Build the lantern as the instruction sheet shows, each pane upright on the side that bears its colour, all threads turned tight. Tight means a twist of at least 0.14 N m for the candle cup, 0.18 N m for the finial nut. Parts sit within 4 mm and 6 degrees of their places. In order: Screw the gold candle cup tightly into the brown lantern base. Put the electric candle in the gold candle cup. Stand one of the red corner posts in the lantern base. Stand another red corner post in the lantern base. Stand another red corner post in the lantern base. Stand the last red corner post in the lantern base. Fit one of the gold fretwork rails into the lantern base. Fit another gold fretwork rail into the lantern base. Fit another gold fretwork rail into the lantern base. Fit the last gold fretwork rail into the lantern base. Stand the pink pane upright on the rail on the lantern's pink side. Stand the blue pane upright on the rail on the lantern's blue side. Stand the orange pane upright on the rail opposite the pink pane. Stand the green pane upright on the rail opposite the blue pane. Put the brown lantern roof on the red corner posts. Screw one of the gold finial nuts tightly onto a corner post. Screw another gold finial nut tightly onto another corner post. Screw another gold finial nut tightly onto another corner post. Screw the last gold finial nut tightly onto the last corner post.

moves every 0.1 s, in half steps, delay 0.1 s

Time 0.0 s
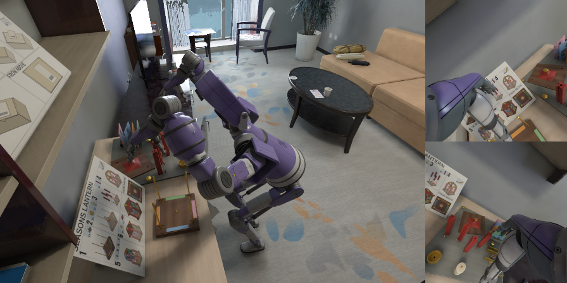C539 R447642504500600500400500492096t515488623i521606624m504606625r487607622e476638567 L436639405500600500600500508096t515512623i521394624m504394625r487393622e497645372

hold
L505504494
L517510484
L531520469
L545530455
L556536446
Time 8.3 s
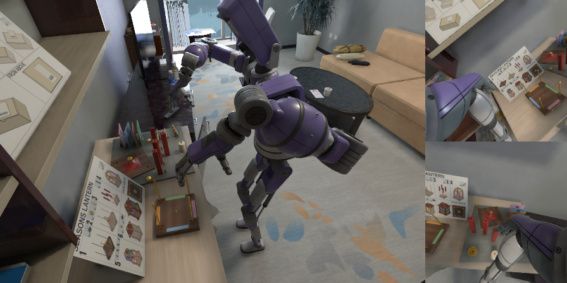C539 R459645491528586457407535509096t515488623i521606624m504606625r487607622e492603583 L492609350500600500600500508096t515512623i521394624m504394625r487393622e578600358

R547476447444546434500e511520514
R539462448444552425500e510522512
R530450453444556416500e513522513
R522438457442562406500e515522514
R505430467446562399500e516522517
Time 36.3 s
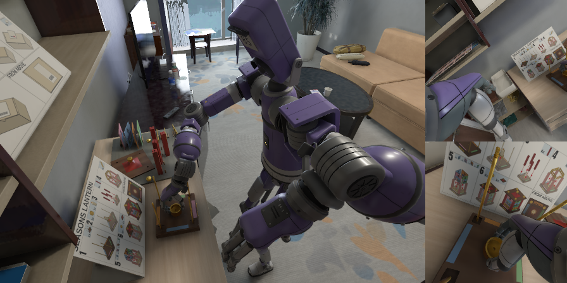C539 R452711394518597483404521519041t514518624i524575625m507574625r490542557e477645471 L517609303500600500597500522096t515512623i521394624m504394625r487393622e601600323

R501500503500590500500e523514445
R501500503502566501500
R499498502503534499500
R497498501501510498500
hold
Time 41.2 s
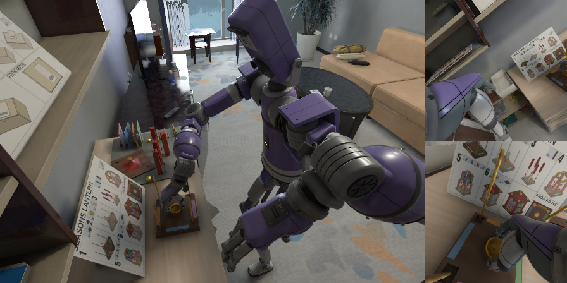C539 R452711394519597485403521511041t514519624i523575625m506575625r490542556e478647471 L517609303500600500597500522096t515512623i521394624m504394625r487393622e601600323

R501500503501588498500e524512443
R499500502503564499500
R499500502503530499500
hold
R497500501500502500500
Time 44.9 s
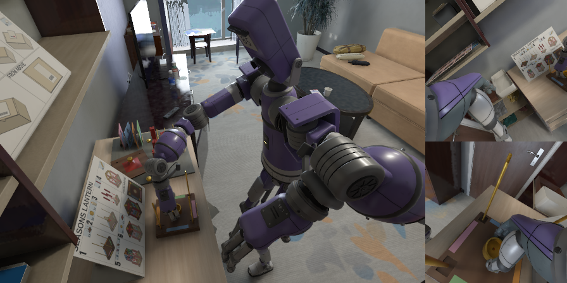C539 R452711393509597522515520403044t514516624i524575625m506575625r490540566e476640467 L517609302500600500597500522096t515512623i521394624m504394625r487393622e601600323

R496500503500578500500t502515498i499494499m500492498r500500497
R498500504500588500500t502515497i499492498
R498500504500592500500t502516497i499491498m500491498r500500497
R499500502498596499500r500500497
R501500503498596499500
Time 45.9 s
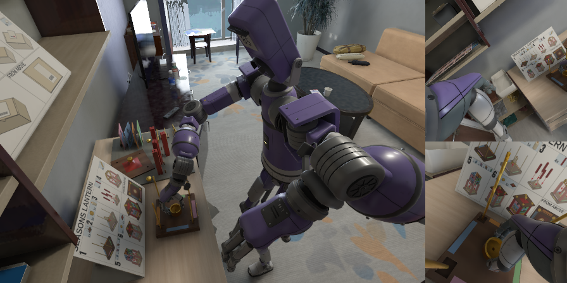C539 R452711394520597488402520499041t514517624i524574625m506573625r490541558e476644474 L517609303500600500597500522096t515512623i521394624m504394625r487393622e601600323

R502500501500604500500
R503500499500590500500t504517497r500501499
R501500498500566500500
R501500498501534498500
R498500499501512498500
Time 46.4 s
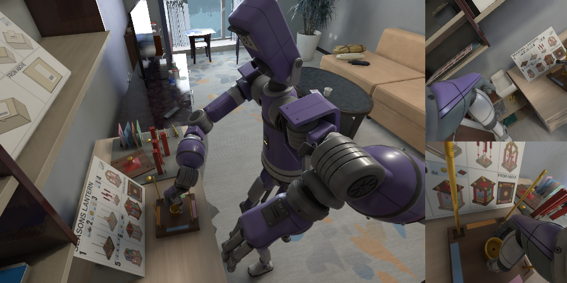C539 R452711394508597477423520561041t513517624i524574625m506573625r490542557e481648463 L517609303500600500597500522096t515512623i521394624m504394625r487393622e601600323

hold
Rt506517497r500501499
Rt503510499i499496499m500496499
Rt500501500i500499500m500499500r500499500
R497500496500498500500t499499500i500501500m500501500r500499501
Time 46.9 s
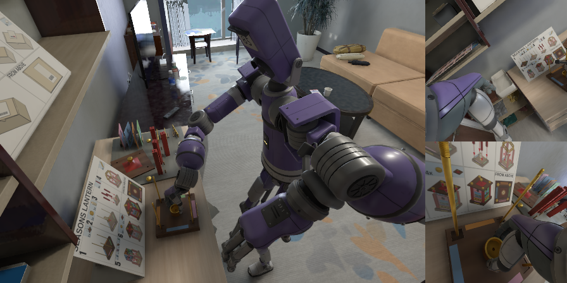C539 R452711394508597477424521562042t513517624i523574625m506573625r490543556e481648463 L517609303500600500597500522096t515512623i521394624m504394625r487393622e601600323

Rt500499500i500502500m500502500
R499500497501484498500t501499500i500503500m500503500
R498500499501458498500t501498500i500503500m500503500e482488527
R497500501501428498500t501494500i500506500m500508500r500499503
R498500499501408498500t501496500r500499505
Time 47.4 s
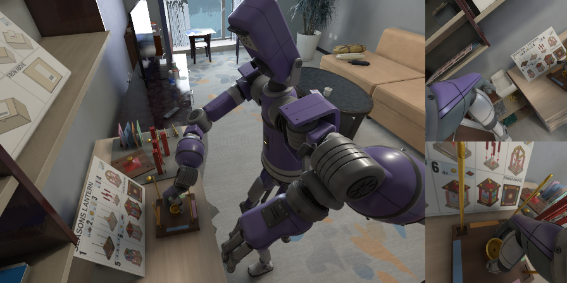C539 R452711394514597481410520537050t513513624i524578625m506578625r490542557e478646467 L517609302500600500597500522096t515512623i521394624m504394625r487393622e601601323

R497500496500396500500i500504500m501505500r500499505e477476555
R497500496500394500500t501500500r500499506
R499500497500394500500
R500502496499392497500r500500503e487476527
R500500496498396499500
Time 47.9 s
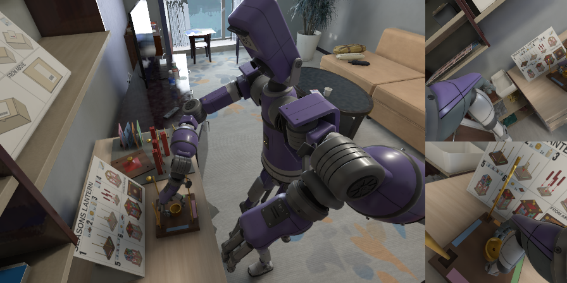C539 R452711394524597501418521447056t514511624i524582625m506582625r490540565e474640478 L517609303500600500597500522096t515512623i521394624m504394625r487393622e601600323

R500500496500404500500m500501500r500500501e491476496
R500500496500406500500
R502500496500408500500
R504500497500408500500
R504500497500414500500
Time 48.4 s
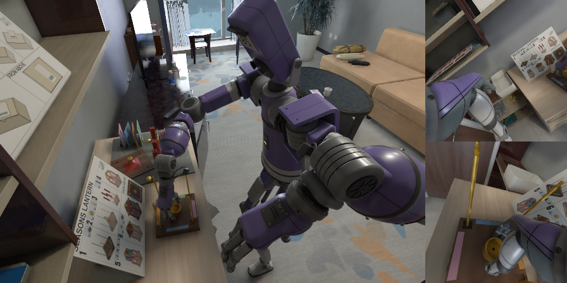C539 R452711393515597519485521403057t514511624i524582625m506583625r490540566e474639473 L517609303500600500597500522096t515512623i521394624m504394625r487393622e601601323

R504500497500418500500
R503500499500444500500
R503500499500474500500
hold
hold
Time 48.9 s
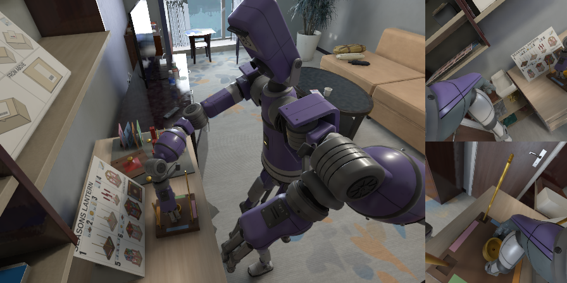C539 R452711393506597523525521405057t514511624i524582625m506583625r490540566e476640465 L517609303500600500597500522096t515512623i521394624m504394625r487393622e601601323

R499500502500502500500t501501500i500499500m500499500
Rt501507500i500495500m500494500
Rt501510500m500490500
R500500500500502500500t500505500i500495500m500495500
Rt500499500i500495500m500495500
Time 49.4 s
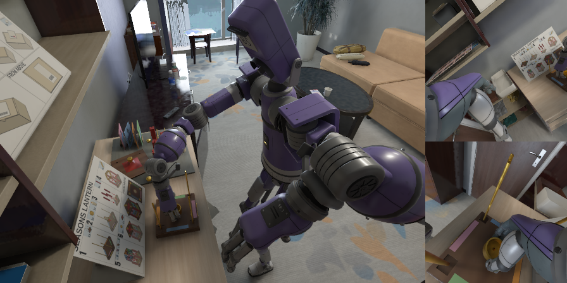C539 R452711393507597523524521405045t515517624i524577625m506576625r490540566e476640465 L517609303500600500597500522096t515512623i521394624m504394625r487393622e601601323

R500500500500506500500t500499500i500499500m500499500
R497502501500530500500t500507499i500498499m500497499r500500499e492492525
R496502503500560500500t501513498i500496499m500495498r500500497
R496500503500580500500t501517497i499493499m500493498
R499500502500588500500t502514498r500500497e489496548
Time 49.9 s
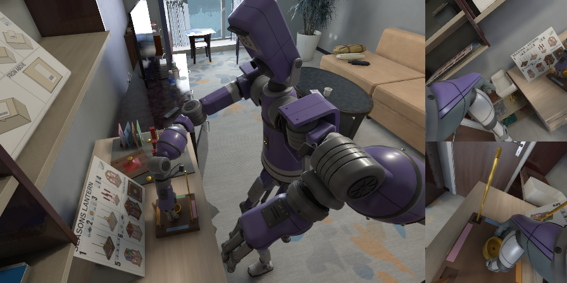C539 R452711393514597519488521403041t515519624i524575625m507574624r490540564e474638473 L517609303500600500597500522096t515512623i521394624m504394625r487393622e601600323

R499498502500594500500t502515498i499491499m500492499r500500497e498512544
R498498504498596499500
R498498504498602499500r500500497
R499500502500604500500r500501497
R501500503500608500500
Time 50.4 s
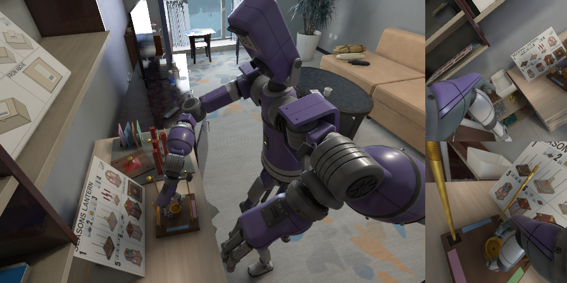C539 R452711394524597501417521447041t514518624i524574625m507574625r490541559e474642479 L517609303500600500597500522096t515512623i521394624m504394625r487393622e601600323

R501498503498608499500e515522470
R501498503498610499500r500501498
R502500501500610500500
R502498501500602500500e524518438
R502498501501588498500t504516497i499494499r500501499
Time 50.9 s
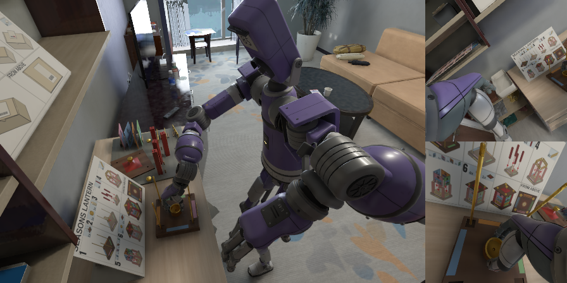C539 R452711394514597480410521537041t513518624i524574625m507573625r490542557e480648468 L517609303500600500597500522096t515512623i521394624m504394625r487393622e601600323

R502498501503562499500
R500498500502532501500
R498498499500510500500
R498498499t505515498m499494498
hold
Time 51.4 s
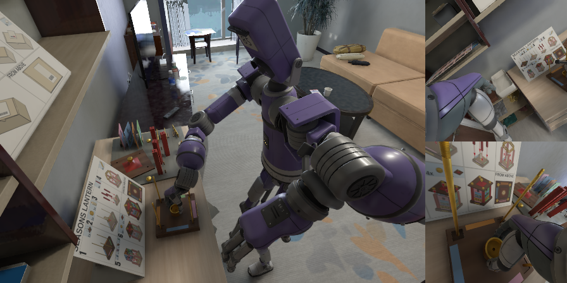C539 R452711394508597477424521561041t514518624i524574625m506574625r490543556e482650463 L517609303500600500597500522096t515512623i521394624m504394625r487393622e601600323

Rt502508499i499497499m500497499
Rt499500500i501500500m501500500
R498498499501498498500t499499500i500501500m501501500
Rt500498500i500501500m501502500
R498500499500482500500t500498500i500502500m500502500
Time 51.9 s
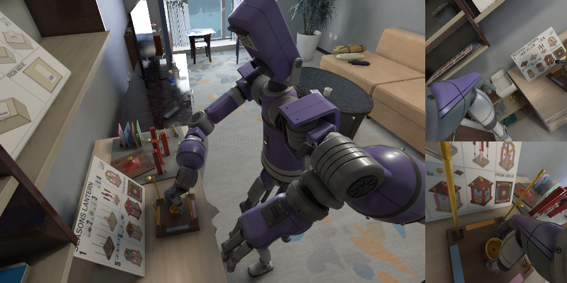C539 R452711394508597477423521561045t513515625i524576625m506575625r490543556e482649463 L517609303500600500597500522096t515512623i521394624m504394625r487393622e601600323

R498500499500454500500t500498500i500503500m500503500
R498502499500426500500t501495500i500506500m500507500r500499504e475484546
R496500498500406500500m500506500r500498506
R497500496501398498500t501498500r500497507
R497500496501392498500r500499505e478474547
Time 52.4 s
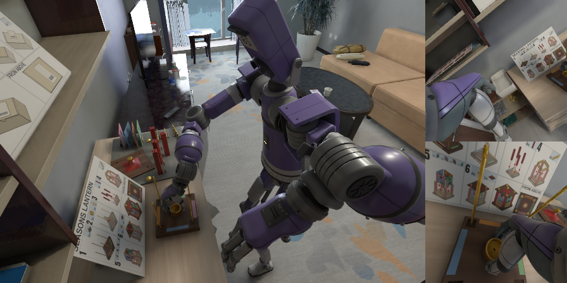C539 R452711394520597488402521501056t514511625i524582625m506582625r490541561e477646474 L517609303500600500597500522096t515512623i521394624m504394625r487393622e601600323

R500500496500390500500r500500504
R499500497500392500500r500500503
R499500497500396500500e488478510
R500500496498400499500e489474495
R500500496498406499500
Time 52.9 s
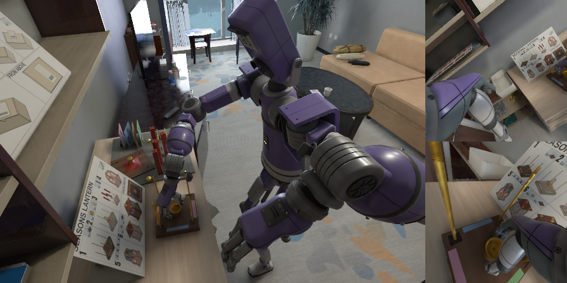C539 R452711393522597510444521420056t514511625i524582625m506582625r490540566e473639478 L517609303500600500597500522096t515512623i521394624m504394625r487393622e601601323

R502500496500408500500
R504500497500408500500
R504500497500412500500
R504500497500422500500
R504500497500450500500
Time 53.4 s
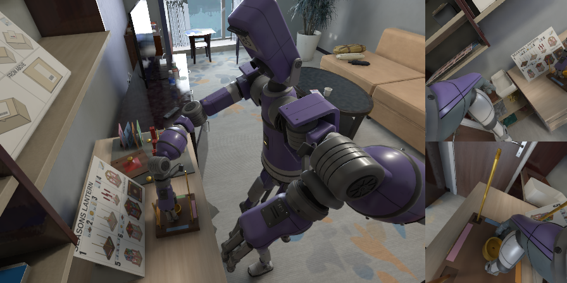C539 R452711393508597522521520404056t514511625i524582625m506583625r490540566e476640467 L517609303500600500597500522096t515512623i521394624m504394625r487393622e601601323

R503500499
hold
hold
Rt501502500i500498500m500498500
Rt501507500i500495500m500492500
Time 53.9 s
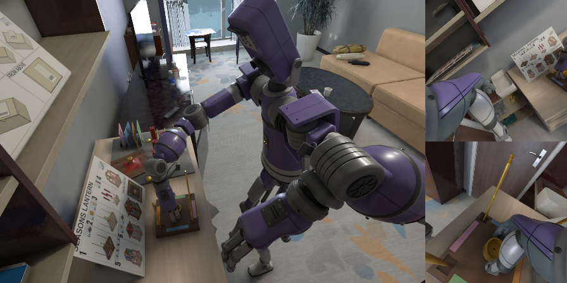C539 R452711393507597523525521405056t515512625i524582625m506583625r490540566e477640465 L517609303500600500597500522096t515512623i521394624m504394625r487393622e601601323

Rt500510500m500490500
R499500502500502500500t500504500i500495500m500495500
Rt500499500i500495500m500496500
R500500500500506500500t500500499i500499500m500499500
R498500499500532500500t500507499i500498500m500496499r500500499
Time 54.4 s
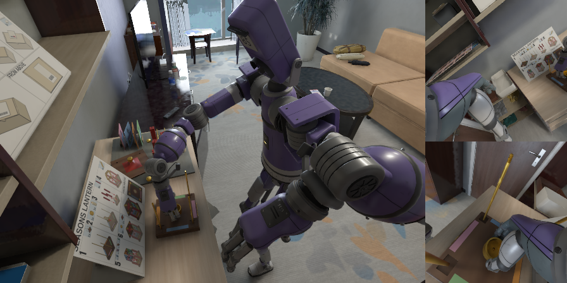C539 R452711393507597523523521405045t515515625i524575626m506575626r490540566e476641465 L517609303500600500597500522096t515512623i521394624m504394625r487393622e601601323

R496500503500560500500t501515498i499496499m500494498r500500497e486492546
R496500503500580500500t502518497i499493499m500493498
R499500502500588500500t503516497r500500497e490496551
R499500502498594499500t502516497i499491499m500491498r500500497e498516544
R499500502498598499500
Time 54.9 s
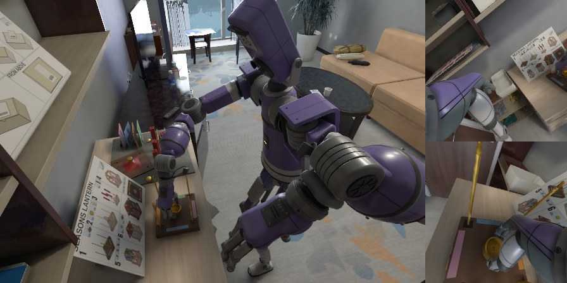C539 R452711394520597513457521412041t514519624i523575625m506574625r490540562e474640478 L517609303500600500597500522096t515512623i521394624m504394625r487393622e601600323

R499500502500600500500r500500497
R501500503500604500500t503517497i499493499r500501497
R501500503500608500500
R501500503500608500500
R502500501500608500500r500501498e519524454
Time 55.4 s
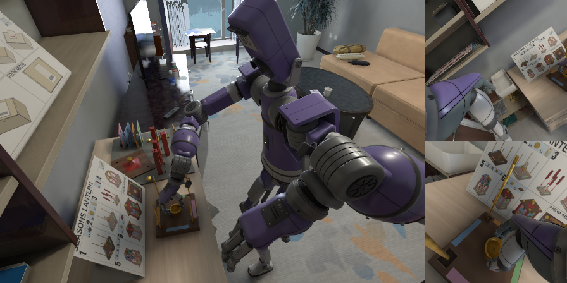C539 R452711394522597492404520482041t514518624i523574626m506574625r490541558e477646477 L517609303500600500597500522096t515512623i521394624m504394625r487393622e601600323

R502500501500610500500
R502498501500602500500
R502498501501590498500t505517497m500493498r500501499e526512439
R501500498501564498500
R499500497500532500500
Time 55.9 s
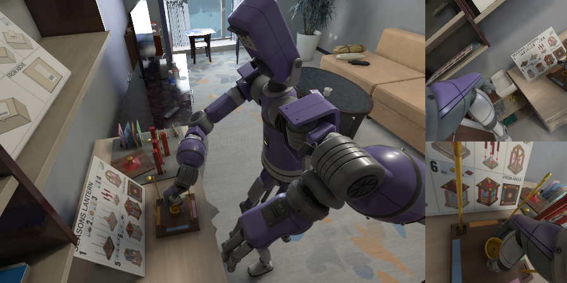C539 R452711394509597477421521558041t513518624i523574626m506574625r490543556e482651464 L518608303500600500597500522096t515512623i521394624m504394625r487393622e601600323

hold
R498498499
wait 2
Rt503508499i500497499m500496499
R496500498501498498500t499500500i500499500m500499500
Rt500499500i500501500m500501500
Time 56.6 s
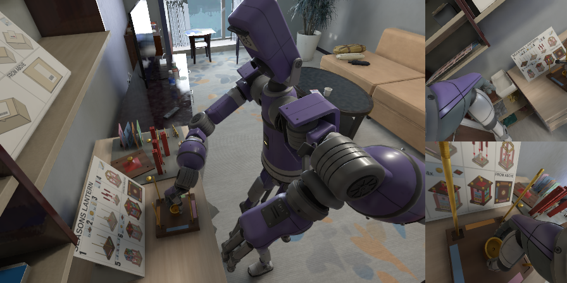C539 R452711394508597477424521561042t513518624i523575625m506574625r490543556e483651463 L517609303500600500597500522096t515512623i521394624m504394625r487393622e601600323

R498498499501494498500t500499500i500502500m500502500
R499500497500470500500t501499500i500503500m500503500
R496500498500440500500t501498500i500503500m500503500
R496500498500414500500t501494500i500506500m500507500r500499504e473482554
R498500499501398498500t501495500m500507500r500498506
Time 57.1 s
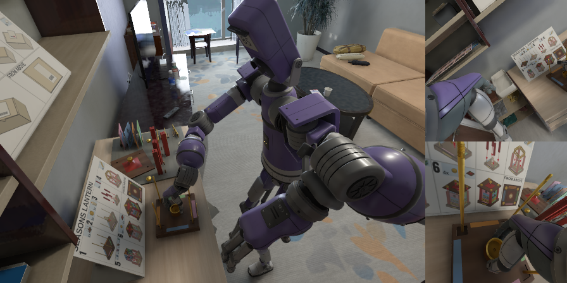C539 R452711393514597480409520536049t513514624i523578626m506578625r490543556e480649470 L517609303500600500597500522096t515512623i521394624m504394625r487393622e601600323

R499500497500392500500t501497500m500504500r500497507
R497500496500392500500t501500500r500499505e480474544
R497500496500392500500r500500504
R500500496500394500500
R502502496500400500500r500500502e488478501
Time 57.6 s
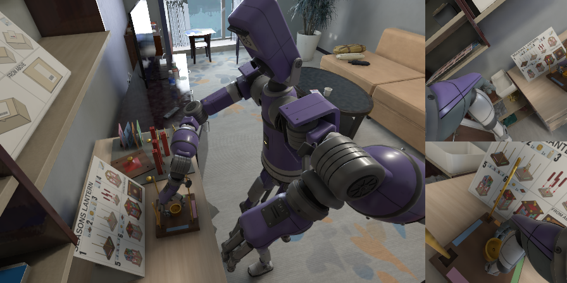C539 R452711393523597501418520446057t515511624i523582626m506583625r490540565e475643479 L517609303500600500597500522096t515512623i521394624m504394625r487393622e601600323

R500500496500402500500
R500500496500406500500
R502500496500408500500m501501500
R504500497500408500500
R505500498500414500500
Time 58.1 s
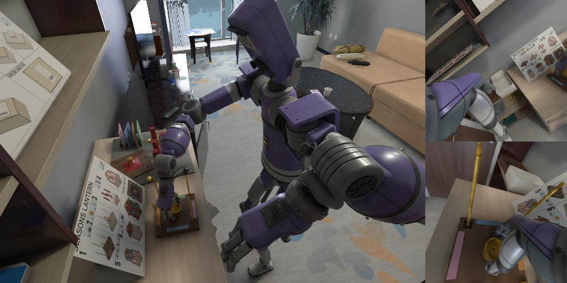C539 R452711393514597519488521403056t515511624i523582626m506582625r490540566e475641472 L517609303500600500597500522096t515512623i521394624m504394625r487393622e601600323

R504500497500436500500
R503500499500466500500
hold
hold
hold
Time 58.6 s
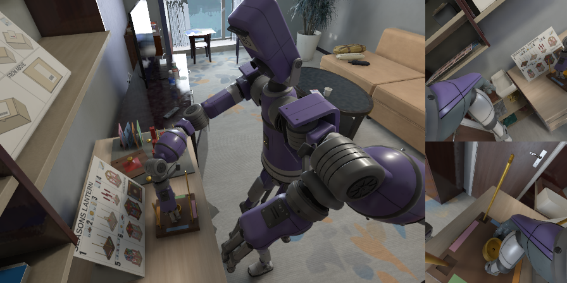C539 R452711393506597523525520405056t515511624i523582626m507583625r490540566e477641465 L517609303500600500597500522096t515512623i521394624m504394625r487393622e601600323

Rt500505500i500495500m500495500
R498500499500502500500t500510500i500490500m500490500
Rt501504500i500498500m499498500e497492501
Rt500499500i500499500m500499500
R500500500500502500500t500501500i500498500m500499500
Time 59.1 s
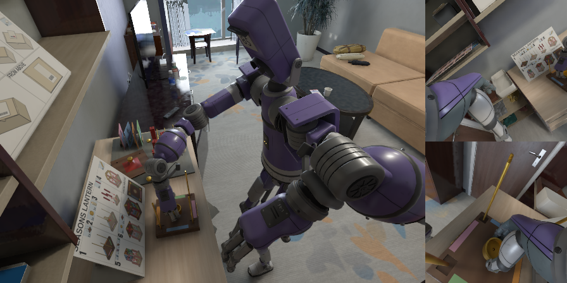C539 R452711393506597523524521405048t515515625i523578626m506578625r490540566e476640465 L517609303500600500597500522096t515512623i521394624m504394625r487393622e601600323

R500500500500506500500t500508499i500493499m500494499r500500498
R499500502500532500500t501515498i500491499m500492499r500500497
R497500501500560500500t501516497i499492498m500492498
R496500503500580500500t502517497i499491498m500492498r500500497
R496500503500590500500r500500497
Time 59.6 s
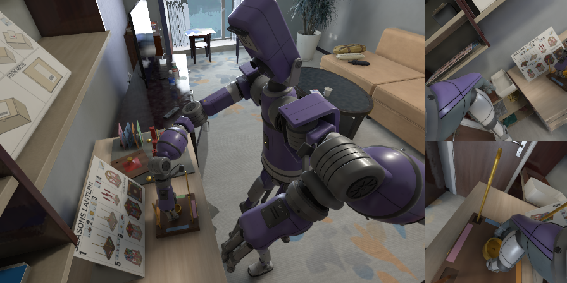C539 R452711393514597519488521403042t514518624i524574625m507574625r490540563e474640473 L517609303500600500597500522096t515512623i521394624m504394625r487393622e601600323

R498500504498594499500i499491499
R498500504498594499500r500500497
R498500504498598499500
R500500504499602497500
R500500504499606497500t503516497r500501498
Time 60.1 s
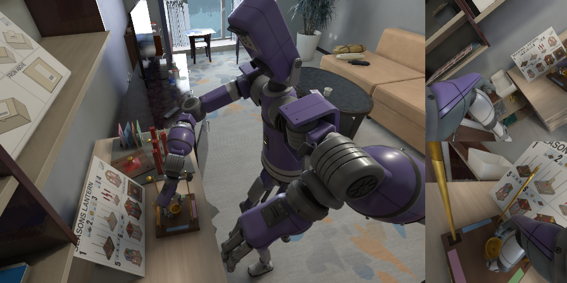C539 R452711394524597501419520445042t514518624i524574626m507575625r490540559e474642479 L517609303500600500597500522096t515512623i521394624m504394625r487393622e601600323

R501500503500610500500
R501498503500610500500e518524455
R501498503500610500500m499492498r500501498
R503498504501602498500
R503498504501592498500t508516498r500501499e525512441
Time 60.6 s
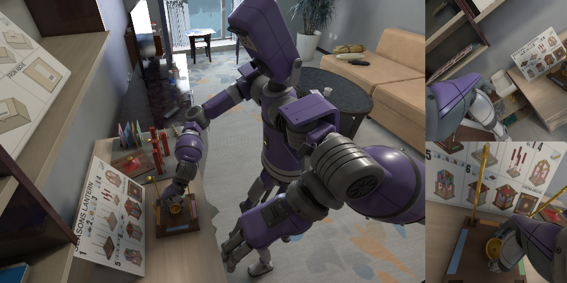C539 R452711394515597480409521535041t510518624i525573626m506574625r490542556e479648469 L517609302500600500597500522096t515512623i521394624m504394625r487393622e601601323

R504498502500568500500t510516498
R502500501502536501500t514516498
hold
Rt515514498i497492498m500494498
Rt514512499i497493499m500495499
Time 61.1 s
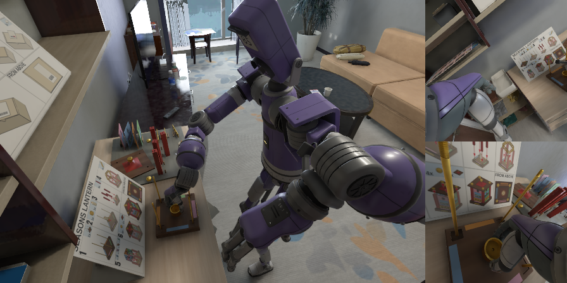C539 R452711394508597478423520561040t508518624i524574626m506573625r490543556e482649463 L517609303500600500597500522096t515512623i521394624m504394625r487393622e601600323

Rt508507500i498496500m500497500
Rt501501500i501499500m500499500
R498500495t500499500i501500500m500501500
Rt500499500i501501500m500502500
Rt501498500i500502500m500503500
Rt501498500i500503500m500503500
Rt504493500i500508499m500507500r500499503
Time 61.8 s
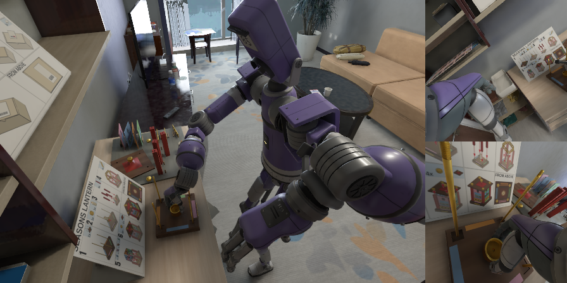C539 R452711394507597477424520561046t507515624i525576626m506576625r490543556e482649462 L517609303500600500597500522096t515512623i521394624m504394625r487393622e601600323

Rt506495501m500508500r500499505
Rt506497501i499504500m500505500r500499505
Rt504500500i499501500m500501500r500499506
Rt503501500r500499505
Rr500499504
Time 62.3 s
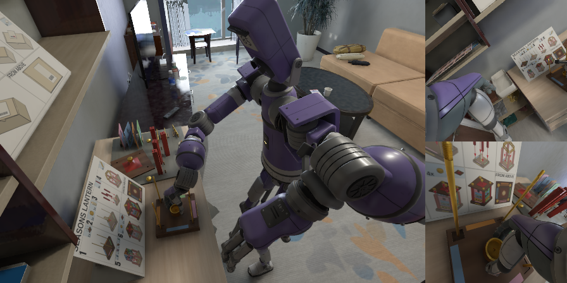C539 R452711394508597477424520561057t513511624i524583625m506583625r490541563e482649462 L517609303500600500597500522096t515512623i521394624m504394625r487393622e601600323

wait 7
R501500498
hold
hold
hold
R500488500
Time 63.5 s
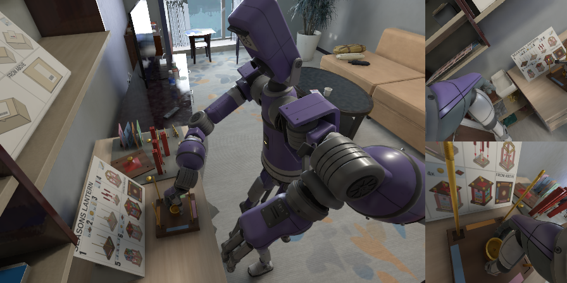C539 R452711394508597477424520561057t515511624i524582625m506583625r490540566e482649462 L517609303500600500597500522096t515512623i521394624m504394625r487393622e601600323

R502476501
R499464502
R500460500
R500464500
R500474500
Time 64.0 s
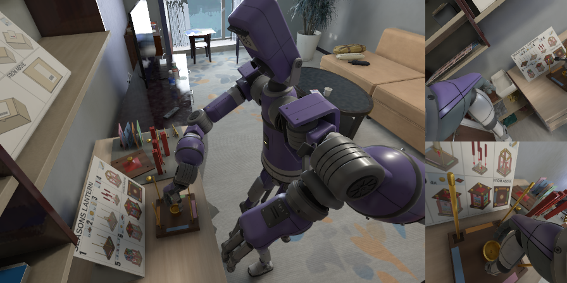C539 R452703394508597477424520561057t515511624i524582625m506583625r490540566e480646463 L517609303500600500597500522096t515512623i521394624m504394625r487393622e601600323

hold
R500496500
hold
R500500500
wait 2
R500484500
R500462500e487480503
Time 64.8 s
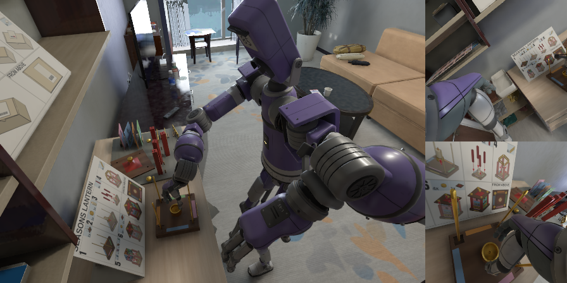C539 R452701394508597477424520561057t515511624i524583625m506583625r490540566e480645463 L517609303500600500597500522096t515512623i521394624m504394625r487393622e601600323

R500432500e480464504
R500414500e474440503
R500400500e470414503
R500398500e472400502
R500400500e477394502
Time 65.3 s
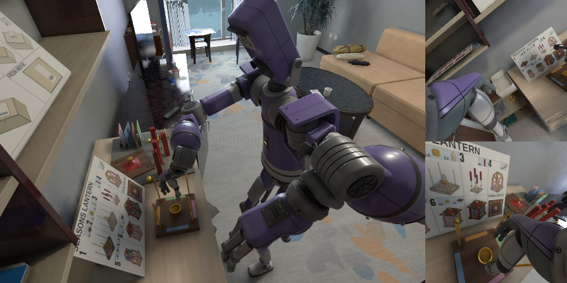C539 R452680394507597477423520561057t515511624i524583625m506583625r490540566e473628464 L517609303500600500597500522096t515512623i521394624m504394625r487393622e601600323

R500406500e486394502
R501428503e493416501
R500452500e499442502
R500476500e500470500
Re500488500
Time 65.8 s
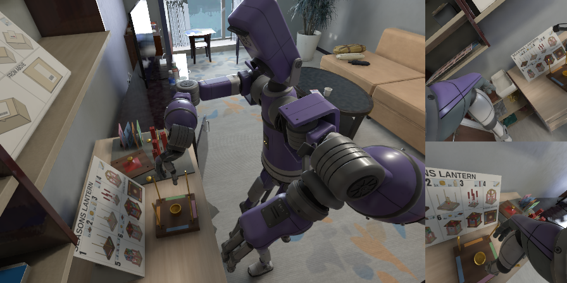C539 R452661394508597477424520561057t515511624i524583625m506583625r490540566e471609464 L517609303500600500597500522096t515512623i521394624m504394625r487393622e601601323

hold
hold
hold
R495500506
R486500520501502503500
R472498542504504504500e493490532
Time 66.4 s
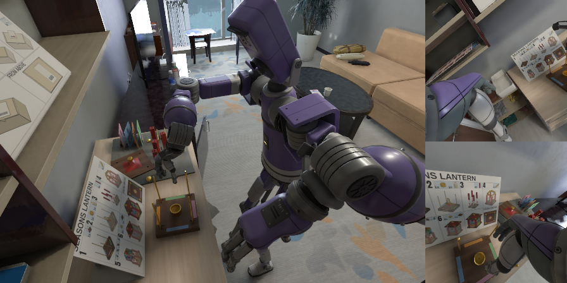C539 R452661395508597477424520561057t515511624i524583625m506583625r490540566e470609466 L517609303500600500597500522096t515512623i521394624m504394625r487393622e601601323

R458494566507504508500e491480549
R446492589510506512500e489476566
R442492612512508513500e490474582
R445492631515510510500e494472596
R448488648515510510500e503468606
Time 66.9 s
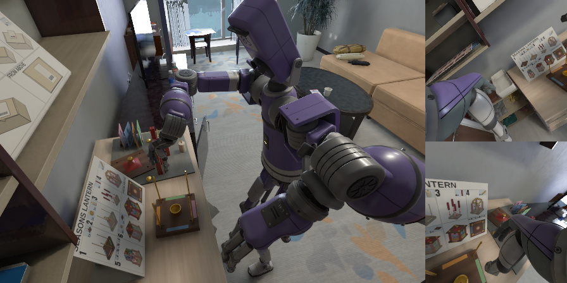C539 R439659417498599485426509567057t515511624i524583625m506583625r490540566e468603484 L517609303500600500597500522096t515512623i521394624m504394625r487393622e601600323

R457490662516512508500e511470617
R470492671515514505500e521472623
R490498667513514502500e532478619
R505500664512514499500e543482620
R521506649508512497500e550488610
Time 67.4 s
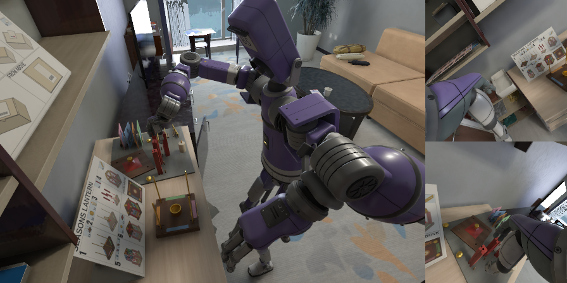C539 R431658460492600498434496575057t515511624i524583625m506583625r490540566e475596516 L517608303500600500597500522096t515512623i521394624m504394625r487393622e601600323

R533512640507512495500e555496604
R540514621504510493500e557502591
R546516599502510492500e555506577
R546518577499508493500e551510564
R540514558498506495500e545510549
